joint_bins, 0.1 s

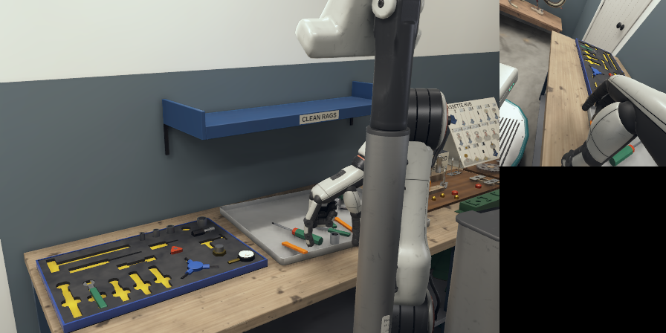R joints 35 -3 116 4 103 -145, 402 -87 910, -9 7 -99, 34 94 4, 69, tips 21 0 177, 22 120 178, 9 62 106, -14 57 94, -30 55 85. Torso joints 343. Base. Camera -508 545 1436, 87 -39 -29, -41 -91 -1

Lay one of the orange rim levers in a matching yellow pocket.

125 133 124 127 129 127 104 128 131 128 128 125 123 128 128 128 128 128 128 128 128 128 128 128 128 128
